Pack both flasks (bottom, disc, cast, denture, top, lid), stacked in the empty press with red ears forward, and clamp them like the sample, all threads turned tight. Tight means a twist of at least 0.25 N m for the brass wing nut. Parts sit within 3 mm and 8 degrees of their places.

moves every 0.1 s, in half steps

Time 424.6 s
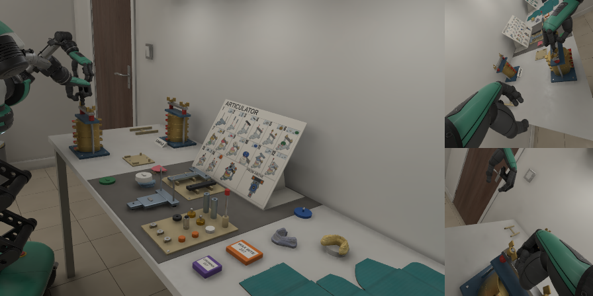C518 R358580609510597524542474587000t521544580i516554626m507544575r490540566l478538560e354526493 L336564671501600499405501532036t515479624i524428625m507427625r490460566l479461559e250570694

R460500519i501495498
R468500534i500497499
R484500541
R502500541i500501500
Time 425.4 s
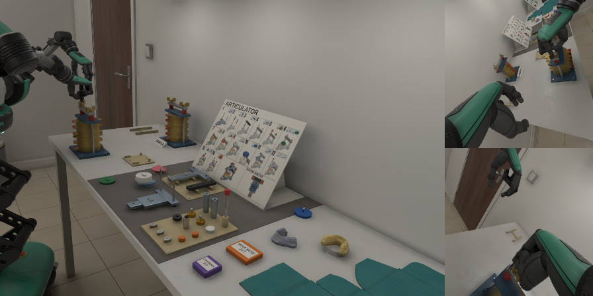C518 R356580619510597523542475587000t521543580i518544623m507544575r490540566l478538560e356524503 L335564671501600499405501532036t515479624i524428625m507427625r490460566l479461559e250570694

R520500495e498500492
Ri499504501
Ri499504501
Ri499505501
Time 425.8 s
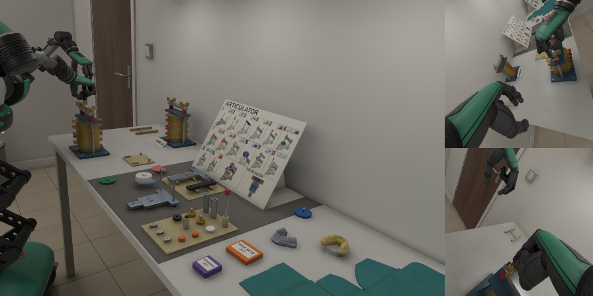C518 R359580619510597524542474587000t521544580i518546624m507544575r490540566l478538560e356524503 L335564671501600499405501532036t515479624i524428625m507427625r490460566l479461559e250570694

hold
R505500496
R510500493i499506502
R512500492
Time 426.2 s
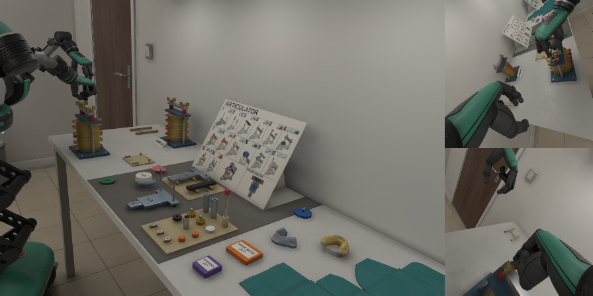C518 R360580618510597523542474587000t521544580i517549625m507544575r490540566l478538560e356525502 L335564671501600499405501532036t515479624i524428625m507427625r490460566l479461559e250570694

R511500490i499506501
R508500489
R505500488i499501500
R504500489
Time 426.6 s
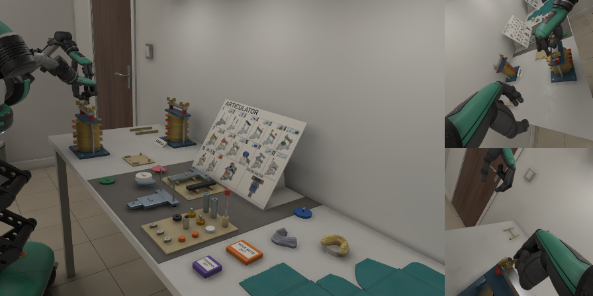C518 R362580616510597523542474587000t521544580i517550625m507544575r490540566l478538560e356526500 L335564671501600499405501532036t515479624i524428625m507427625r490460566l479461559e250570694

R503500488
R503500488
R502498486
R498498487i499501500
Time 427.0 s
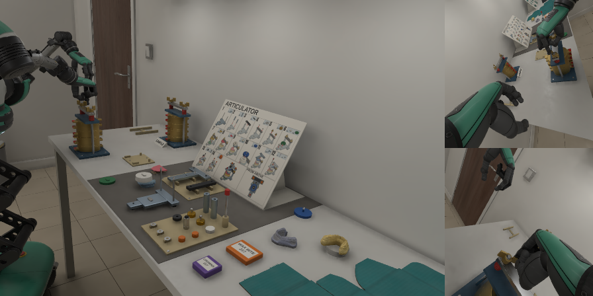C518 R362580614510597523542474587000t521544580i517550625m507544575r490540566l478538560e356526497 L335564671501600499405501532036t515479624i524428625m507427625r490460566l479461559e250570694

R497500488
R497500488
R494498487
R494498487
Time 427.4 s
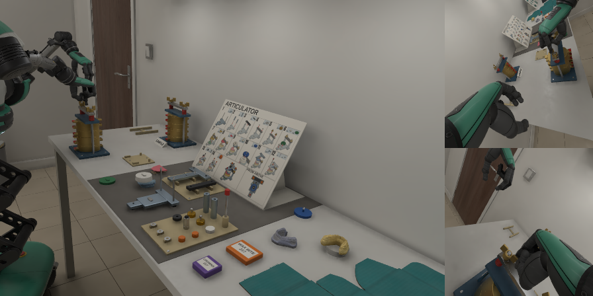C518 R361580612510597523542474587000t521544580i517550625m507544575r490540566l478538560e355527495 L335564671501600499405501532036t515479624i524428625m507427625r490460566l479461559e250570694

R492500488
R490500489
R488498490
R488500493
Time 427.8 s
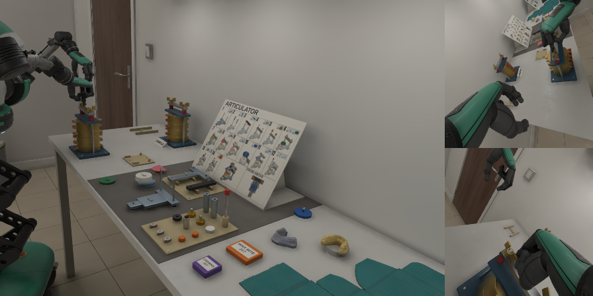C518 R360580610510597523542474587000t521544580i517551626m507544575r490540566l478538560e355527493 L336564671501600499405501532036t515479624i524428625m507427625r490460566l479461559e250570694

R486500494i500499499
R486500494e494492496
R484500494
R483500497i500497498
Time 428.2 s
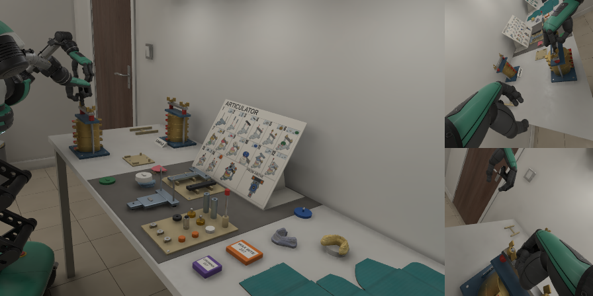C518 R358580609510597523542474587000t521544580i516552626m507544575r490540566l478538560e354526492 L336564671501600499405501532036t515479624i524428625m507427625r490460566l479461559e250570694

R481500498
R479500499i501496498
R479500502
R478500504i501495498
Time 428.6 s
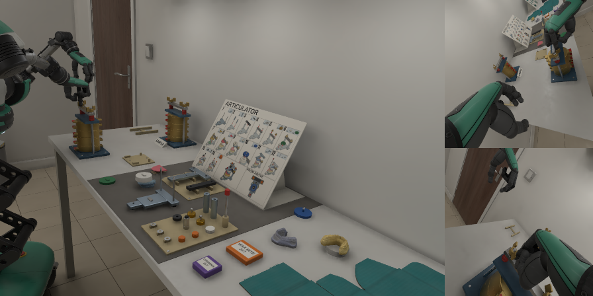C518 R357580609510597523543474587000t521544580i517552626m507544575r490540566l478538560e354525493 L336564671500600499405501532036t515479624i524428625m507427625r490460566l479461559e250570694

R476500505
R496498500500500500500
hold
Ri500498499
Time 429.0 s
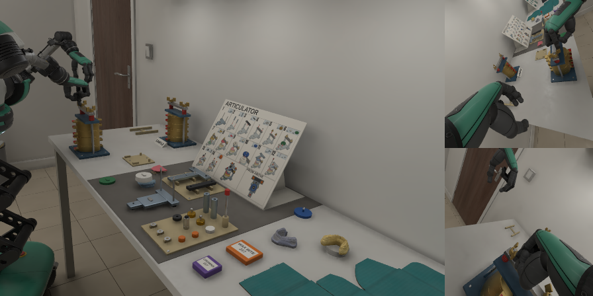C518 R356580609511597523543474586000t521544580i517547624m507544575r490540566l478538560e354525493 L335564671501600499405501532036t515479624i524428625m507427625r490460566l479461559e250570694

Ri500500499
hold
Ri500501500
hold
R493498504i499502500
R488500508i499503500
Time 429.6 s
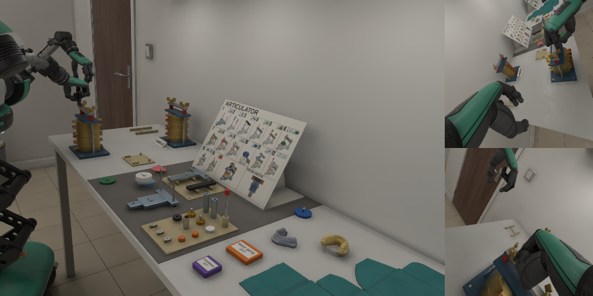C518 R356580609510597523543474586000t521544580i517546624m507544575r490540566l478538560e354525493 L336564671501600499405501532036t515479624i524428625m507427625r490460566l479461559e250570694

R486500512
R482498513i499504501
R481498516
R481500516i499505501
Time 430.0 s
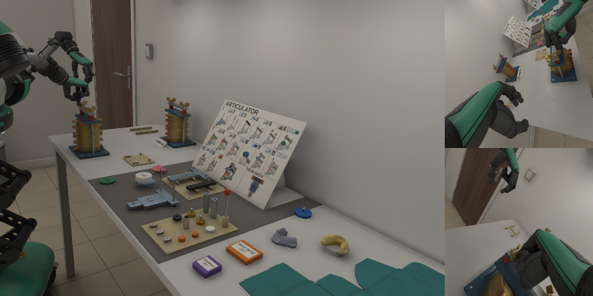C518 R356580610511597523544475586000t521544580i518546624m507544575r490540566l478538560e354525495 L336564670501600499405501532036t515479624i524428625m507427625r490460566l479461559e250570694

Ri499507502
hold
hold
R483500515i498508502
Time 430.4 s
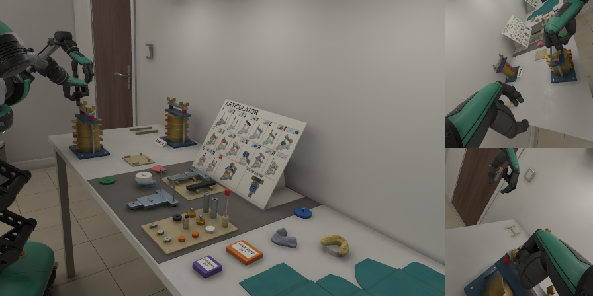C518 R355580610511597523544474586000t521544580i518545624m507544575r490540566l478538560e354525495 L336564670501600499405501532036t515479624i524428625m507427625r490460566l479461559e250570694

R480500519i498509502
R477500522
R476500523i498510502
R476500523i498511503
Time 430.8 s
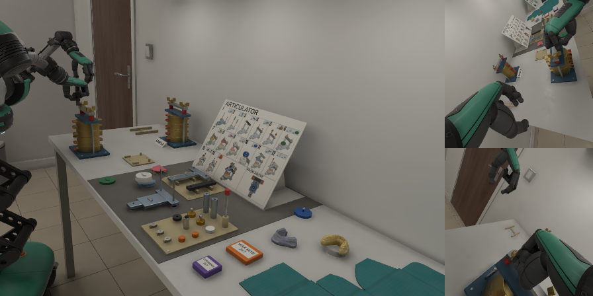C518 R355580611511597523544474586000t521544580i518544623m507544575r490540566l478538560e354524497 L336564670500600500405501532036t515479624i524428625m507427625r490460566l479461559e250570694

R474500524
Ri498512503
R476500523i498513503
Ri497514503
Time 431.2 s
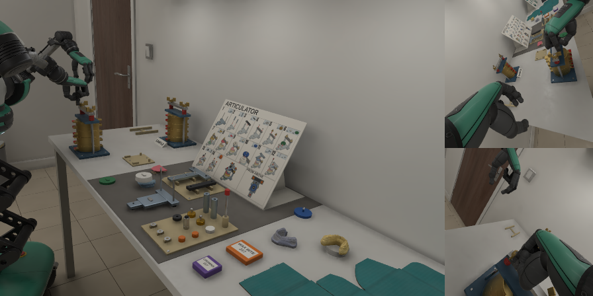C518 R355580611511597523545474586000t521544580i518544623m507544575r490540566l478538560e354524497 L336564670500600500405500532036t515479624i524428625m507427625r490460566l479461559e250570694

Ri497515504
Ri497516504
R475500526
R474500528
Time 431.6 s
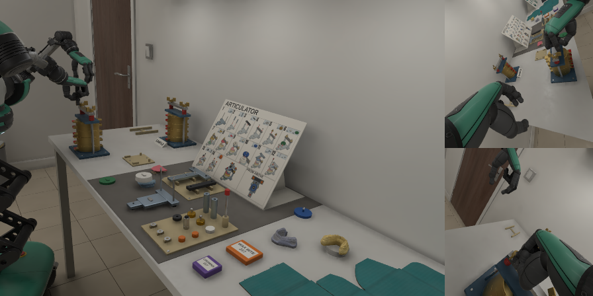C518 R355580611511597523545474586000t521544580i518543623m507544575r490540566l478538560e354524498 L336564670500600500405500532036t515479624i524428625m507427625r490460566l479461559e250570694

R472500529
R472500529
R472500529
Ri497516504
hold
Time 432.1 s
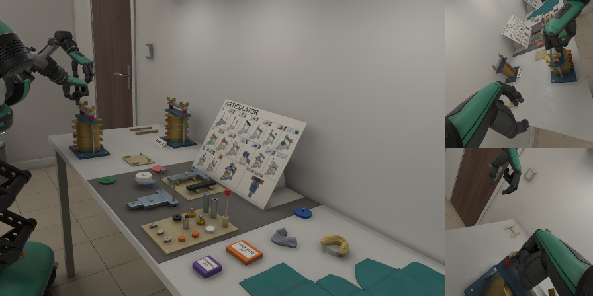C518 R355580612512597523545474586000t521543580i518543623m507544575r490540566l478538560e354524498 L336564669500600500405500532036t515479624i524428625m507427625r490460566l479461559e250570694

hold
R477500520
R482500513
R490500503500494500500e497500488
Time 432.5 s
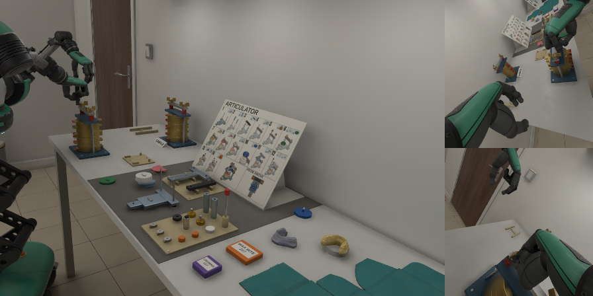C518 R354580612511597523544474586000t521543580i518544623m507544575r490540566l478538560e354524497 L336564670500600500405501532036t515479624i524428625m507427625r490460566l479461559e250570694

R496498493i497516504
R498484492i497516503
R502470495500498500500i498515503
R502466499
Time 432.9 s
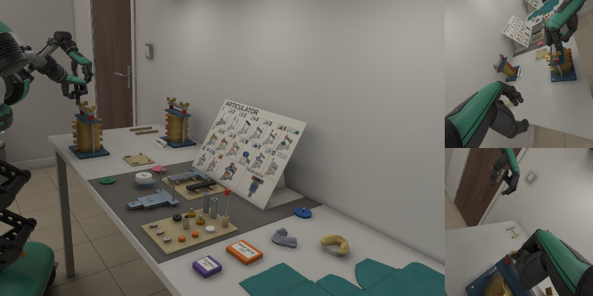C518 R354577610511597523542475587000t521544580i516553626m507544575r490540566l478538560e353524494 L335564671501600499405501531036t515479624i524428625m507427625r490460566l479461559e250569694

R500472500i499507501
Ri501494499
R500494500i501491498
hold
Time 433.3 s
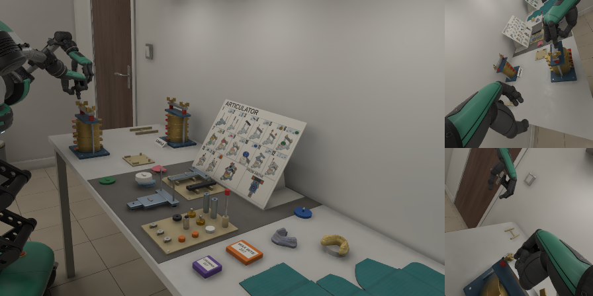C518 R354574610511597523542475587000t521544580i517552626m507544575r490540566l478538560e352523493 L335564671501600499405501532036t515479624i524428625m507427625r490460566l479461559e250569694

hold
Ri500499500
hold
R506500495
R518498487
